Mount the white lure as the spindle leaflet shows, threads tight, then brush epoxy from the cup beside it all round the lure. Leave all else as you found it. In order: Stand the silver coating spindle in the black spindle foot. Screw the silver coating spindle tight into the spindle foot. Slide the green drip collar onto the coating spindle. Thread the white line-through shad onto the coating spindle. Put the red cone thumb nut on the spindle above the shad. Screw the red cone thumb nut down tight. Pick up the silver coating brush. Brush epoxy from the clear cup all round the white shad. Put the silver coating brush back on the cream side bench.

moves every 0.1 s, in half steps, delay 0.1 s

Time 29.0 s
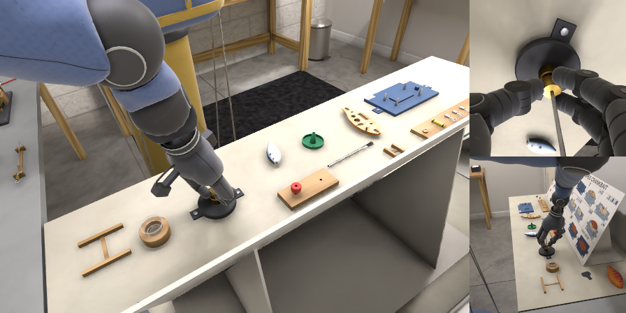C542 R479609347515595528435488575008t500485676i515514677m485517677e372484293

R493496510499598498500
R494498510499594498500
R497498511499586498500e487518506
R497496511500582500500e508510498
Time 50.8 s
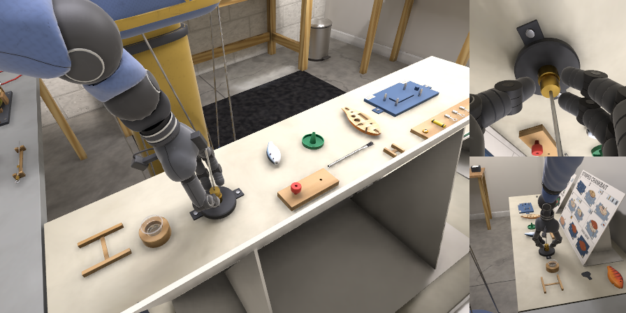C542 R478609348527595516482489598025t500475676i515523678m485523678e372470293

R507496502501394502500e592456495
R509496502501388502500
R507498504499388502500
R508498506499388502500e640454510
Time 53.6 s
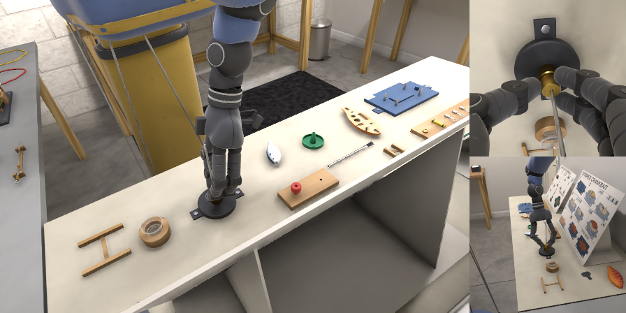C542 R479609351477595479535488407013t500482677i515516678m485520679e451454306

R503498497500602500500t500516492i500485495m500483494
R501498496500612500500t500522488i500481492m500478491e420534466
R501498496500612500500
R499498496500610500500
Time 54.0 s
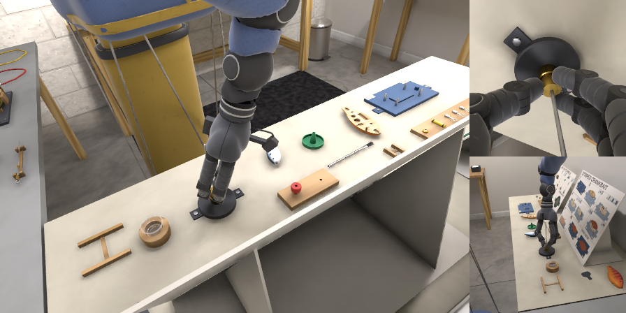C542 R479609350469595496475488404009t500484675i515514677m485517678e439460300

R497496497499612498500t500521490e378538466
R495496497499614498500m500481492
R493498498501612498500
R492496500501610498500
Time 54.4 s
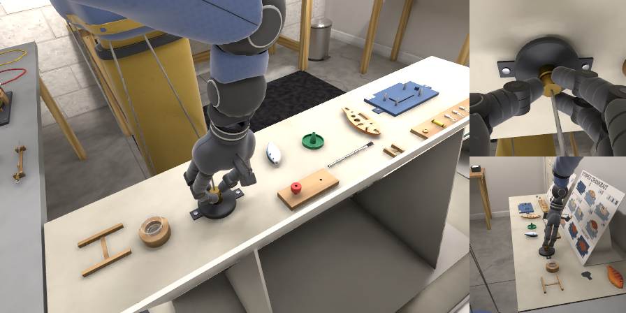C542 R480609349478595522408487464008t500484675i515513677m485516678e415468294

R492496500499612498500e357544493
R492498502499612498500e361542502
R491498505499610498500e365542509
R491498505499608498500e377538514
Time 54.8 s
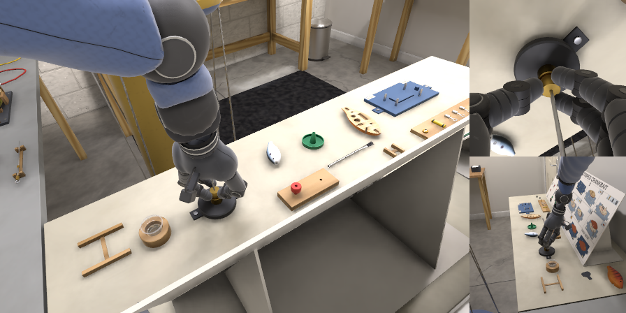C542 R479609348502595531411487543008t500484676i515513677m485516678e386477292

R491498507499606498500e395536517
R494498508499604498500e416534518
R494498508499600498500e438528515
R496498509499594498500
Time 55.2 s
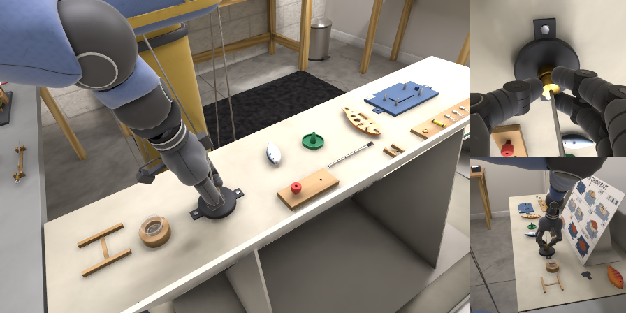C542 R478609348523595521468487594008t500484676i515513677m485516678e365485295

R496498509498588499500
R498498509498582501500e506520500
R498498509498576501500e520524498
R500498508498570501500
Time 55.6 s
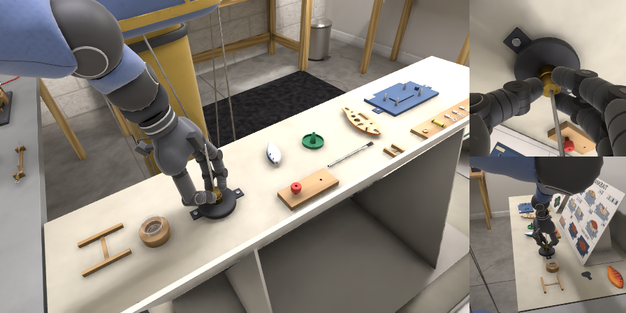C542 R477609348531595504526487596008t500484676i515513677m485516678e362490296

R500498508498566501500
R502498508498562501500
R502498508498560501500
R502498508498560501500e588496490
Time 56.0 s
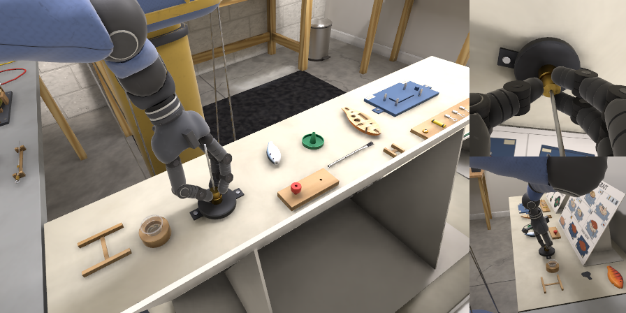C542 R477609349528595487573487567008t500484676i515513677m485516678e373493295

R502498508498560501500e599490491
R504498507498560501500e607488495
R504498507499558502500e614478499
R506498507499558502500e632446502
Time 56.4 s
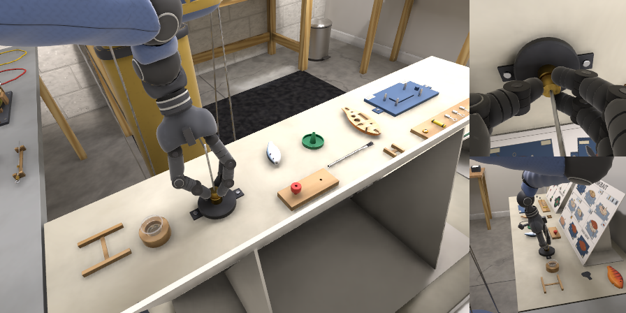C542 R477609350520595476595487529008t500484676i515513677m485516678e393492293

R506498507499558502500e631434507
R506498507499558502500e627426514
R505498505501556502500e618412521
R503498503500536500500e580436517
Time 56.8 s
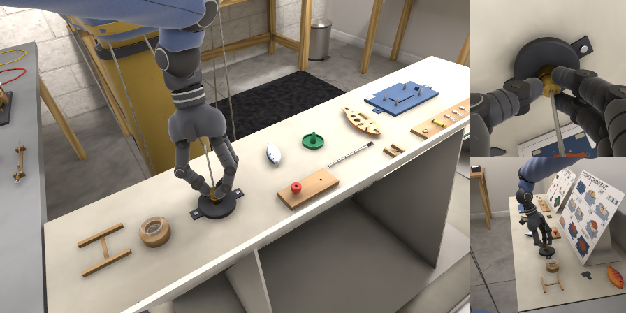C542 R477610350510595470599487492008t500484676i515513677m485516678e421480295

R501496504498514501500t500522489i500484494
R501498502
R501498502501500502500t500520490i500486494m500484493
Rt500523489i500484494m500482493
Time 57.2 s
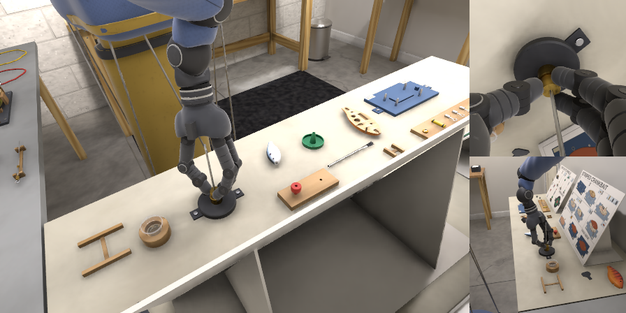C542 R477610350503595468595487471008t500484676i515513677m485516678e432471297

Rm500482492
Rt500518491i500487495m500485494
Rt500507497i500495498m500494498
R501498502500496500500t500499500i500501500m500501500
R501498502500488500500t500498500i500502500m500502500
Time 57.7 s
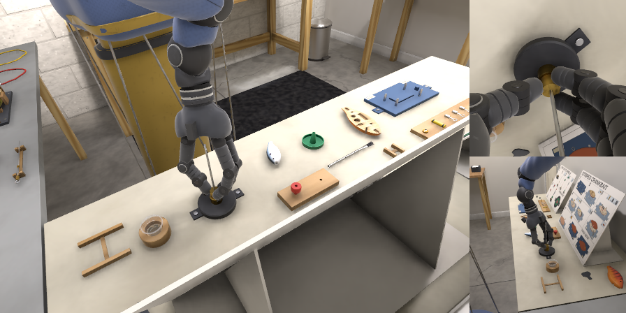C542 R478609350503595469595488471009t500483676i515513677m485516678e432471297

R501498502500480500500t500497500i500504500m500503500
R498498501501462502500t500497500i500505500m500504500
R496498499501442502500t500495500i500508500m500505500
R496498499500436500500t500495500e394508478
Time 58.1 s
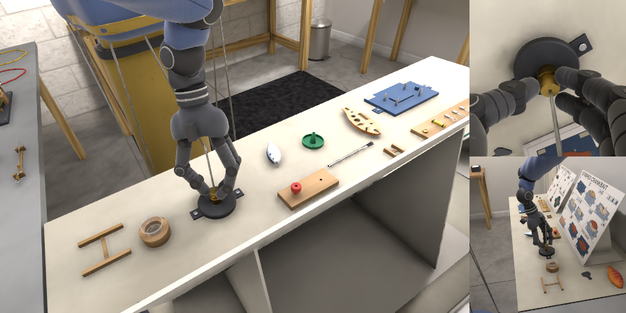C542 R477609350508595470599489492017t500479676i515517677m485520678e426472296

R496498499499438498500t500497501i500504501
R498496501499440498500
R498498501500440500500e377514491
R500496500502440499500
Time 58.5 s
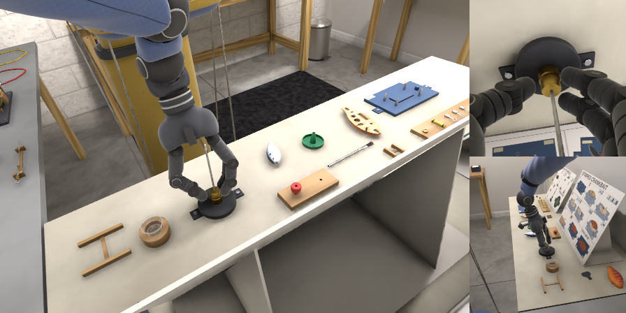C542 R477610349520595475594489531025t500475677i515523678m485523678e406474292

R499496498502442499500
R499496498501442498500e385506505
R499498498501440498500
R502498499502434499500
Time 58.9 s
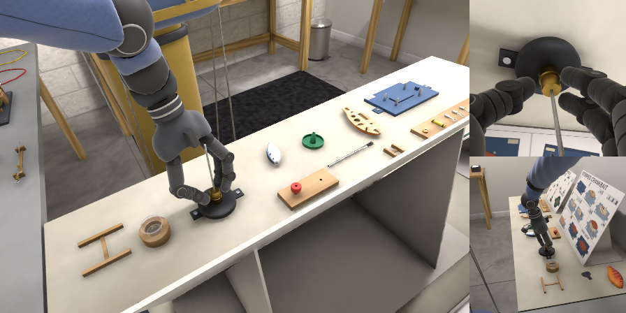C542 R477609349529595488569489572025t500476677i515523678m485523678e385475292

R502496499502430499500
R503496497502426499500e441490506
R503496497502420499500
R505496496502414499500e484480502
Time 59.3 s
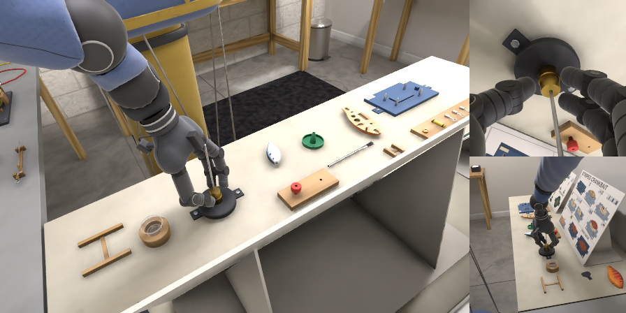C542 R477609348531595502530488595025t500476677i515523678m485523678e372474293

R504498499502408499500
R506498498500404500500e536472496
R508498498501400502500
R508496500501394502500e592462495
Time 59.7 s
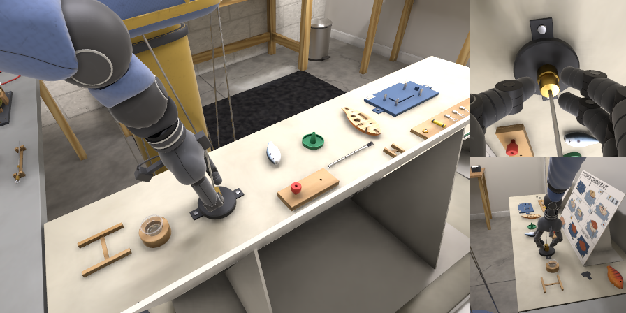C542 R478609348521595523456488589025t500476677i515523678m485523678e374469293

R509496504501390502500e613456497
R510496506501388502500e632452502
R510496506501388502500e644452511
R506498507499388502500e649450520
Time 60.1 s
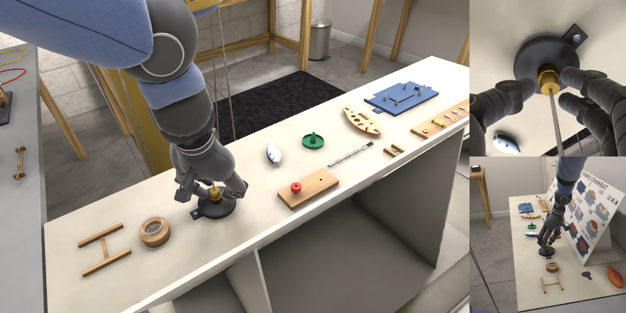C542 R479609348498595532405488529025t500476677i515523678m485523678e397460293

R507498509498390501500e652454532
R505498509498392501500e632472533
R503498512499392502500e593520520
R499498513499390502500e549572503
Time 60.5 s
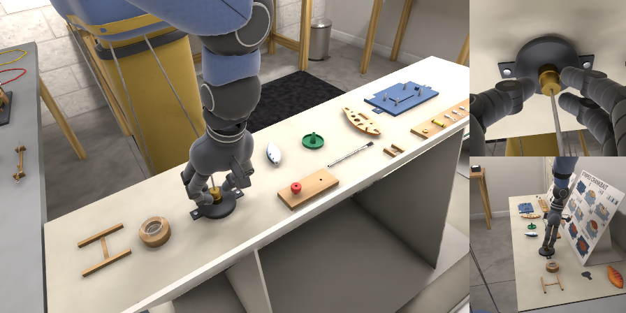C542 R480609349476595520414488451025t500476677i515523678m485523678e427450298

R499498511498388501500e548566507
R496500509498388501500
R499498511498386501500
R499496511496388501500
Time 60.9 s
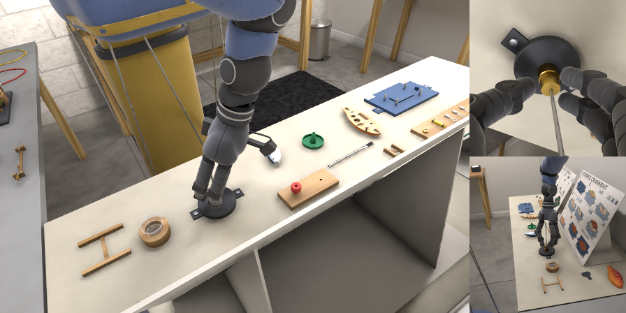C542 R479610350469595500467489406025t500476677i515523678m485523678e439459300

R496498509496394501500
R495498505498416501500
R497498503500442500500e515488508
R499498502500470500500
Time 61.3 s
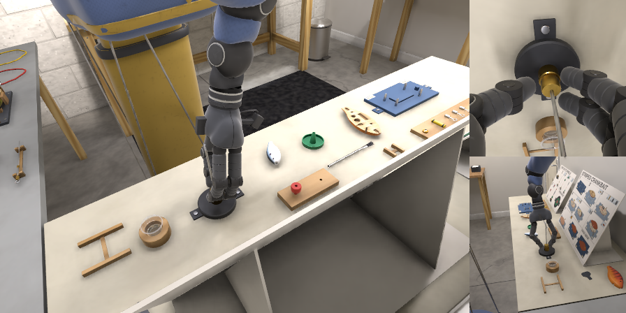C542 R479609351479595477544488411025t500476677i515523678m485523678e451455306

hold
hold
hold
R499498504498502501500t500506500i500494500m500495500
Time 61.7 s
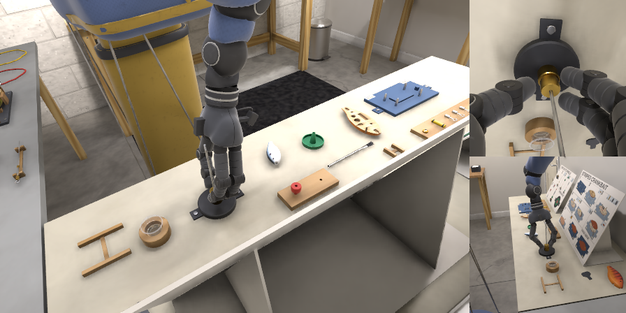C542 R479609350481595475551488415025t500476677i515523678m485523678e453453307

R499498502498506501500
R501498502500512500500t500506500i500494500m500495500
R502498501500522500500t500506500i500494500m500495500
R502498501500544500500t500502500m500495500
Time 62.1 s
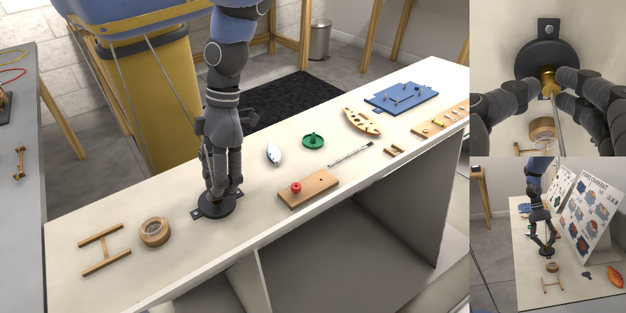C542 R478609350479595476546488412014t500481677i515517678m485519678e453454307

R504498501500568500500t500505497i500496498m500496498
R504498499500592500500t500514493i500490495m500489495e457522479
R503498497500608500500t500521490i500485493m500484493
R503496495500614500500t500521490i500484493m500483493
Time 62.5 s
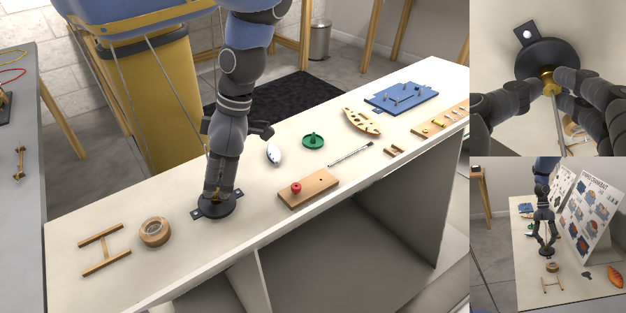C542 R479610350471595487502487401010t500484676i515515678m485518678e447457304

R501496496499616498500t500522489i500483492m500482492
R499496496499616498500t500522489i500482492m500481492e383538462
R496496495499616498500
R495496495500614500500
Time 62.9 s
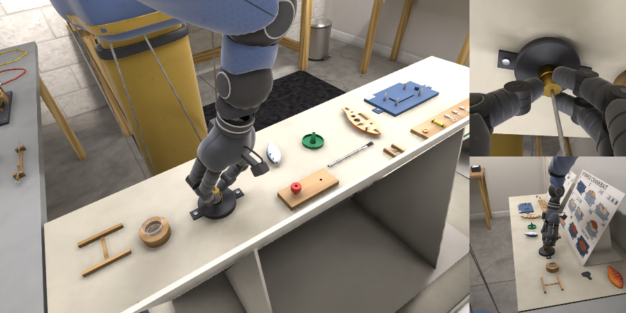C542 R480610349473595516420487441008t500485676i515514677m485516677e427464296

R493496498499616498500e352546477
R491496498499616498500t500523489
R490496501499614498500e351544496
R490496503499612498500e360544504
